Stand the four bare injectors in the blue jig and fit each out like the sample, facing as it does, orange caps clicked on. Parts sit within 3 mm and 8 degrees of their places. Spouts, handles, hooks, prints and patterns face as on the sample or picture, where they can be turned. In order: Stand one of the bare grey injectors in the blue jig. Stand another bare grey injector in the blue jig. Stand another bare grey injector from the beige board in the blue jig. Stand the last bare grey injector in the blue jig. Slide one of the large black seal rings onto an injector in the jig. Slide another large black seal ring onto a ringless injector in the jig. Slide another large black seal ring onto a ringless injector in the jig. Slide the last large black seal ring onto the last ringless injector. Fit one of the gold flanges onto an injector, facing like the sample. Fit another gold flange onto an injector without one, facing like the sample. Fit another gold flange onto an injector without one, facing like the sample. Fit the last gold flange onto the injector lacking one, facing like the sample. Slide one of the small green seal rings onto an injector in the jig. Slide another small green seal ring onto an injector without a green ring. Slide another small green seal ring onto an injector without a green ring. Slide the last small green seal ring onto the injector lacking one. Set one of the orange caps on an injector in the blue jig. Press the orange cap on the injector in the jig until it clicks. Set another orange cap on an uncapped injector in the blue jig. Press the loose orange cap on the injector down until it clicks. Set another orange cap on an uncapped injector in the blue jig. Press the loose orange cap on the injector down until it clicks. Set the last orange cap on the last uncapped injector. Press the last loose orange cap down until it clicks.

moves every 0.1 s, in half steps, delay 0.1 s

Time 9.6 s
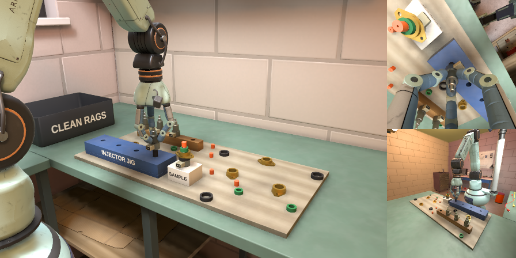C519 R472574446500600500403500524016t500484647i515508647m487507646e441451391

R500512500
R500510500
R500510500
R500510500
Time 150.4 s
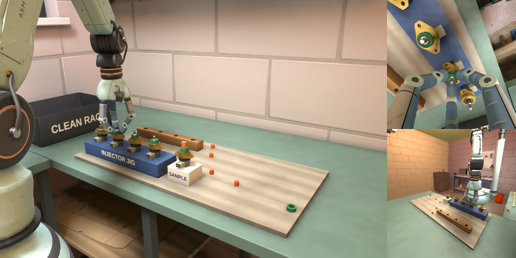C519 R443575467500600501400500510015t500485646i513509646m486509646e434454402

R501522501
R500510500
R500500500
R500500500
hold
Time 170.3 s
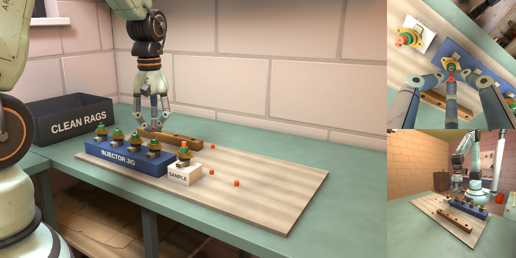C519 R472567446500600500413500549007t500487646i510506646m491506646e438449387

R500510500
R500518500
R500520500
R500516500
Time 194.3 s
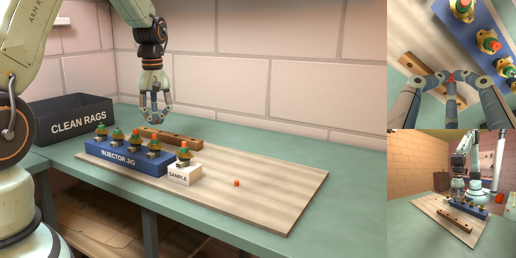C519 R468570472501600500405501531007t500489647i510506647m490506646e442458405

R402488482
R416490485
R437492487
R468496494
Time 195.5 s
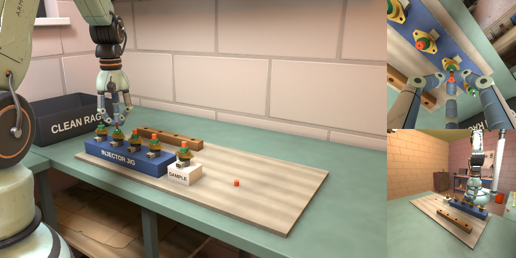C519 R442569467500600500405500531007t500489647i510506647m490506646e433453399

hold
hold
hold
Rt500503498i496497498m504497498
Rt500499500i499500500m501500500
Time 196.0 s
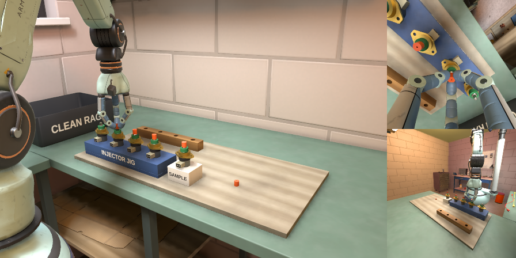C519 R442571467500600500405500531007t500489647i510506647m490506646e434453400

Rt500498500i502501500m498501500
Rt500496500i503502500m496502500
Rt500494500i506504500m494504500
Ri506503500m496503500
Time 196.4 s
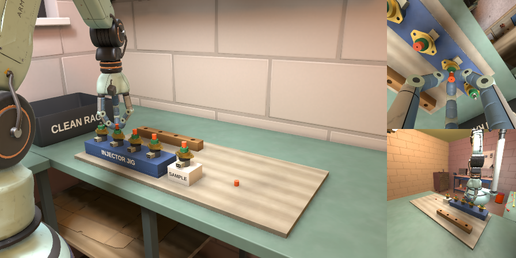C519 R442571467500600500405500531012t500486647i512507647m488507646e434453400

Ri504502500
hold
R500492500
R500480503
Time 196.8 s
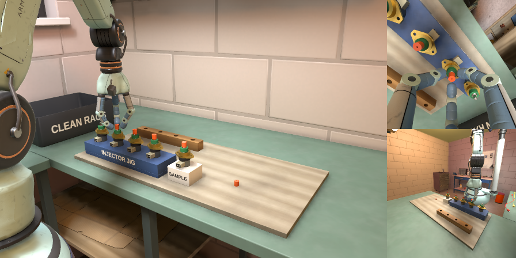C519 R442571467500600500405500531022t500481647i517510647m484510646e434453400

R500478503
hold
hold
hold
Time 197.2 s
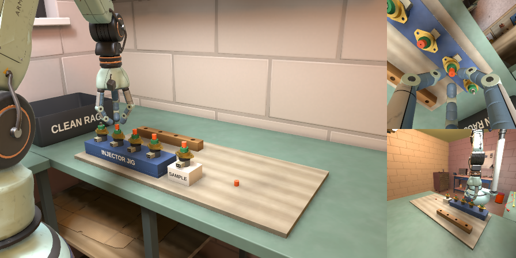C519 R443568467500600500405500531022t500481647i517510647m484510646e433452399

Rt500506500i495497500m504497500
hold
Rt500506500i495497500m504497500
Rt500506500i495497500m504497500
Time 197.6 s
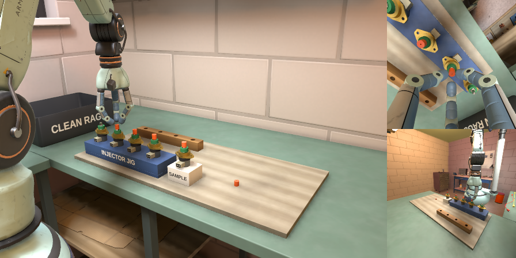C519 R443568467500600500405500531014t500486647i513508647m487508647e433452399

Rt500505500i495497500m504498500
Rt500506500i495497500m505498500
Rt500506500i494496499m505498500
Ri495497499m505497500
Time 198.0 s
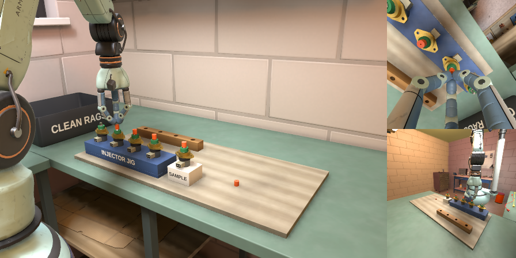C519 R443568467500600500405500531002t500492647i508505647m491505647e433452399

R500504500t500502499i498498499m503498499
R499510501t500506497i493495496m506496497
R499516501
R499520499
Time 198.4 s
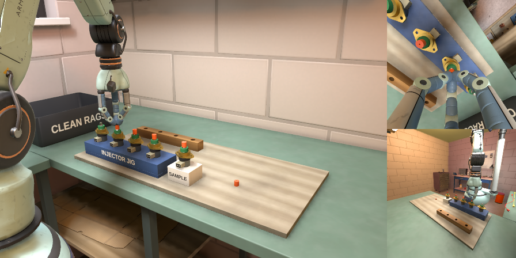C519 R442569468500600500405500531000t500493648i507504648m493505647e433452399

R500526500
R500530500
R499532501m505496497
hold
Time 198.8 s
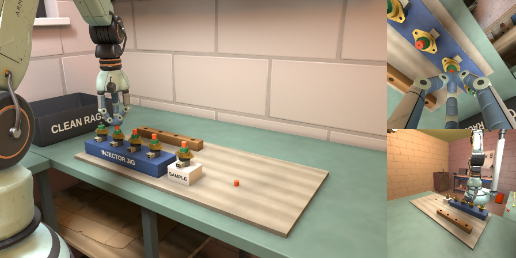C519 R442569467500600500405500531000t500495647i507505647m493505647e433453400

R499522501
R499504501
R499496501
hold
hold
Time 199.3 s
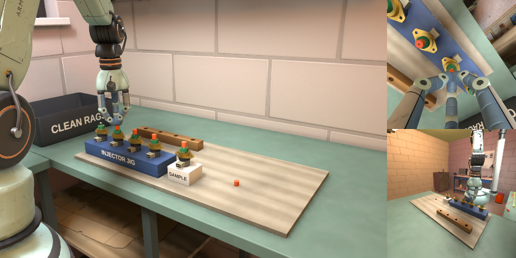C519 R442569468500600499405500531000t500494647i507504648m493504647e433453399

hold
hold
Rt500501498i497498497m502499497
Rt500493499i505502499m495502499
Rt500488499i509505499m491505499
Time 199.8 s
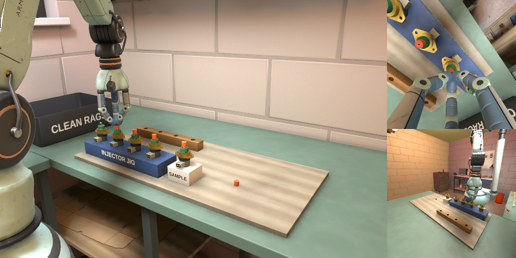C519 R442569468500600500405500531000t500494647i507504647m493505647e433452399

Rt500489500i509505500
hold
hold
hold
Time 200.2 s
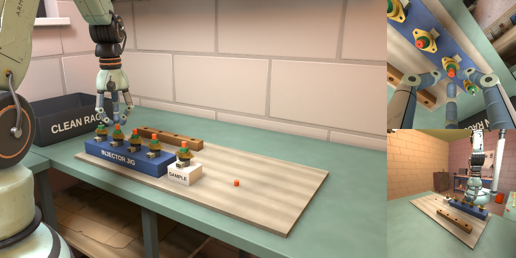C519 R442569468500600500405500531020t500481647i515509647m485509646e433452399

R504498499
R520492490
R541486476500502500500
R564488463501504501500
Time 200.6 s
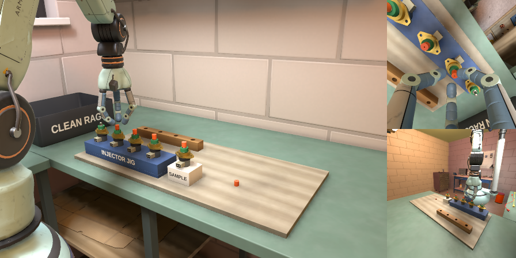C519 R444568467500600500405500531021t500481647i516509647m484509646e434452398

R580492454500504500500
R588496451500504500500
R590498450500506500500
R590498450499506499500
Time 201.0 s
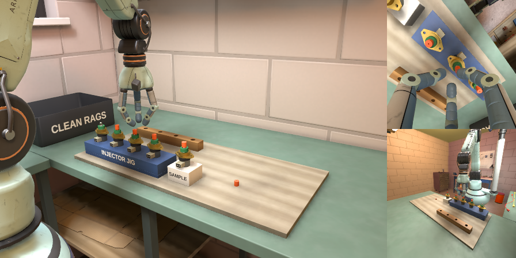C519 R463566456499600501406498534021t500481647i516510647m484509646e437450392

R588500448499504499500
R588500451499504499500
R588500451500506497500
R590500450500506497500
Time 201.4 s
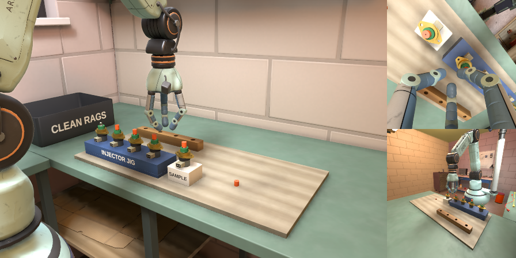C519 R483566445499600500407499538021t500481647i516510647m484509646e441450389

R588502451499504499500
R590506450499504499500
R590510450499506499500
R588516451
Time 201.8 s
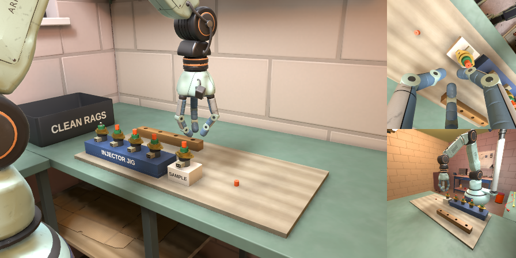C519 R500566435499600501409499541021t500481647i516510647m484509646e448452388

R587526453499504499500
R577544459499504499500
R564560466499504499500
R541564476
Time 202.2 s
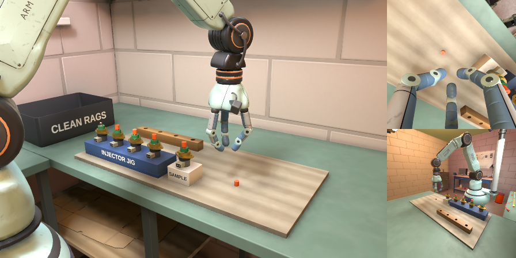C519 R521574424499600500410499544021t500481647i516510647m484509646e459458389

R520556490
R507534496
hold
hold
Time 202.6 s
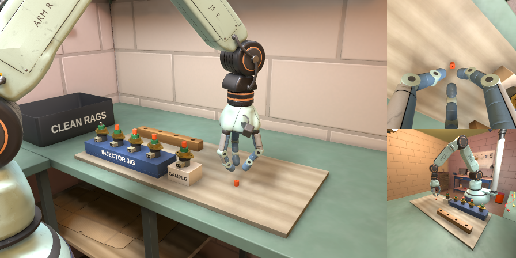C519 R525584421499600500411500545021t500481647i516510647m484509646e467463391

hold
R497518500
R496536498
R499540499
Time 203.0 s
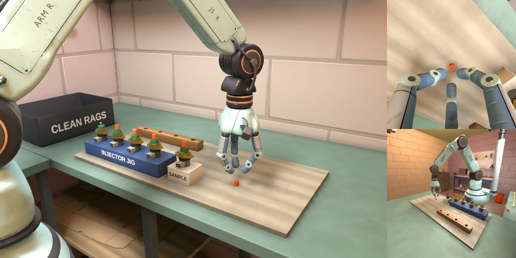C519 R525587421500600500411500545021t500481647i516510647m484509646e468464392

R499536499
R499528499501502499500
R500516500
R500508500500500500500
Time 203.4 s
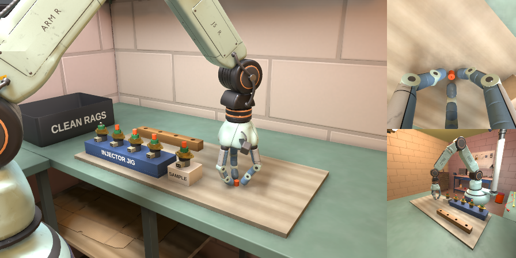C519 R525594421500600500411500545021t500481647i516510647m484509646e471467393

hold
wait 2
Rt500505500i496497500m503498501
hold
Rt500505500i495497500m504498500
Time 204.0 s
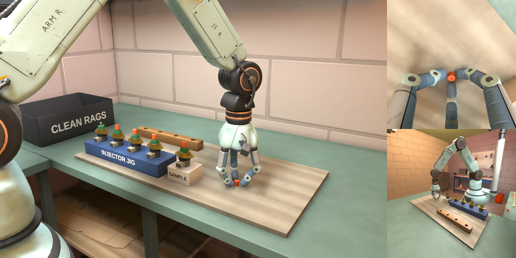C519 R524594421500600500411500545020t500482647i516509647m484509646e472467394

Rt500505500i495497500m505497500
Rt500505500i495497500m505497500
Rt500501500i499500500m505497500
Rt500502499i497498498m503498498
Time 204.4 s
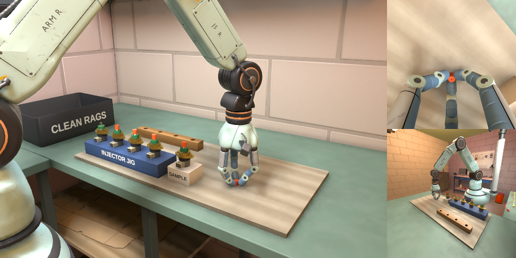C519 R524594421500600500411500545010t500487647i511507647m489507647e472467394

Rt500506497i492495495m506496496
hold
hold
R499486501m506497497
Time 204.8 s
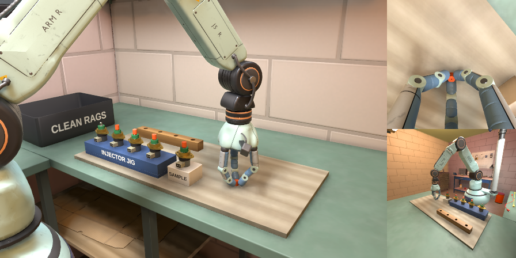C519 R525594421500600500411500545008t500488647i510506647m490506647e472467394

R497462503i493496497
R487438507
R475420515
R459416524
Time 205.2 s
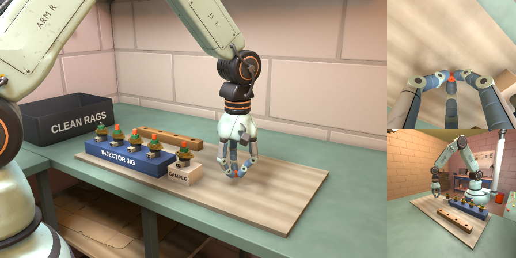C519 R524589421500600500411500545007t500488647i510506647m490506647e467464392

R442424534t500506497i492495496m507496496
R429442541t500507497i492494495
R420460546t500508496i491494494m508495495
R414474552
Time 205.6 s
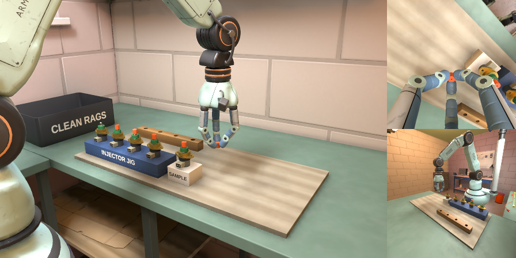C519 R511570429501600500411500545007t500488647i510506647m490506647e454455389

R411484554i491494495
R410492553
R410494553
R410496553
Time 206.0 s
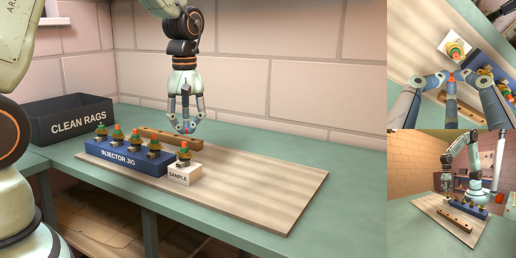C519 R492566440501600500411501545007t500489647i510506647m490506646e444451388

R411498554
R413498553
R413498553
R409496554
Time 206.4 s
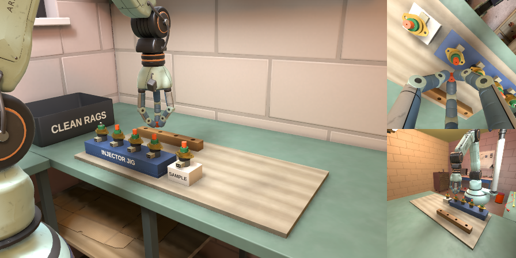C519 R472565452500600500411500545007t500489647i510506647m490506646e439450390

R410496556
R411498554
R413500553
R411500554
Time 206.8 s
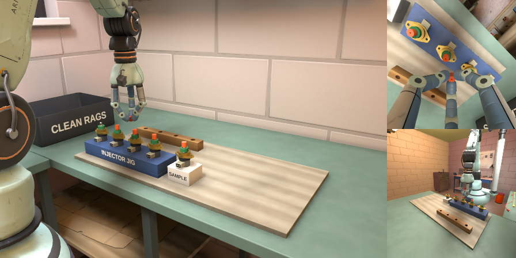C519 R454564463500600500411500545007t500489647i510506647m490506646e435451395

R411502554
R419506548
R439512537
R462512524
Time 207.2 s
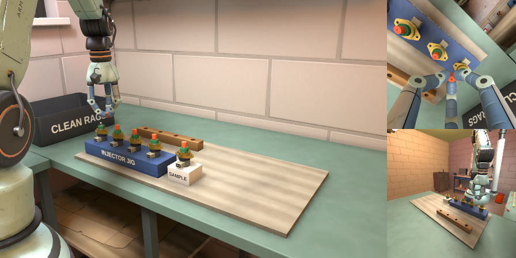C519 R432565475500600500411500545007t500489647i510506647m490506646e430454403

Rt500506497i493495496m507497497
R499502501i494495497m505498498
Rt500505497
Rm505497497
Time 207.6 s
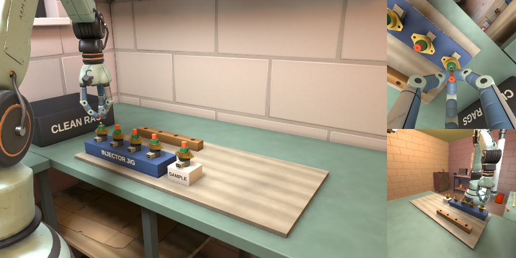C519 R427566478500600500411500545007t500489647i511506647m490506647e429455406

R500504500i493495496
R500514497
R500522497
R501522499
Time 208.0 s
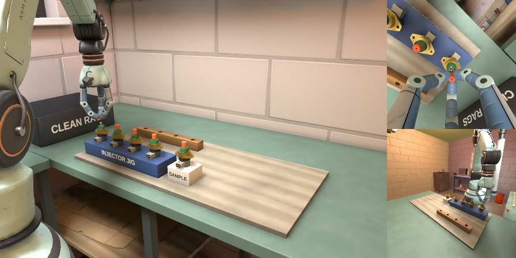C519 R427567478499600500411499545007t500489646i511506647m490506647e429455406

R500514500
R500506500
hold
hold
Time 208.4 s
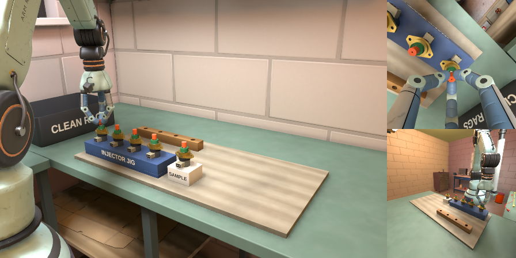C519 R427571478499600500411499545007t500488646i511506647m490506646e429456408

hold
Rt500503499i496498498m503498499
Rt500499500i499500500m501500500
Rt500498500i502501500m498501500
Rt500496500i504502500m496502500
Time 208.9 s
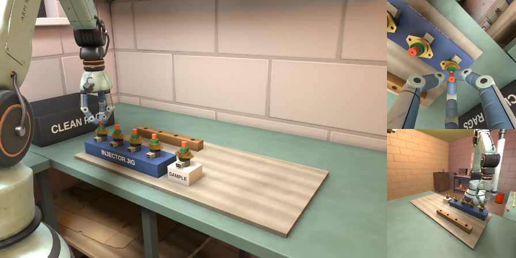C519 R427571478499600500411499545009t500487647i511506647m489507647e429456408

Rt500494499i506503499m494503499
Rt500495500m495503500
Ri503502500
Ri501501500
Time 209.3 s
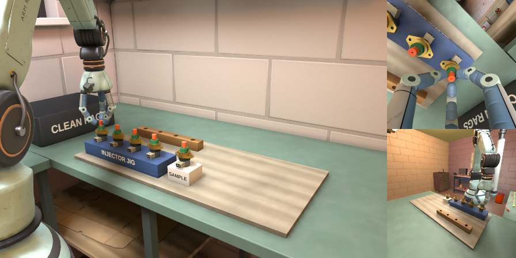C519 R427571478499600500411499545021t500481646i516509647m484509646e429456408

R501492501
R500478503
R499478501
R499488501
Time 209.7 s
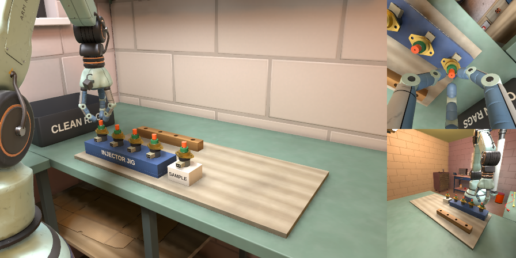C519 R427568478499600500411499545022t500481647i517509647m484510647e429455407

R500498500
hold
hold
Rt500505500i495498500m504497500
hold
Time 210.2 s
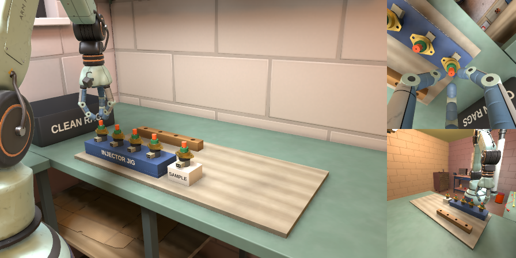C519 R427568478499600500411499545022t500481647i517509647m484510647e429455406

Rt500505500i495497500m504497500
Rt500505500i495497500m505497500
Rt500505500i495497500m505497500
Rt500505500i495497500m505497500
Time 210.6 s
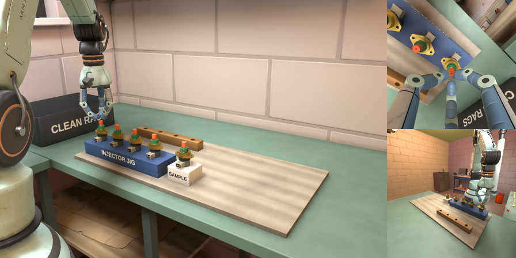C519 R427568478499600500411499545011t500487647i511507647m488507647e429455406

Rt500505500i495497500m505497500
Rt500505500i495497500m505497500
R500504500t500502499i496498498m504498498
R500512500t500505497i493496496m507496496
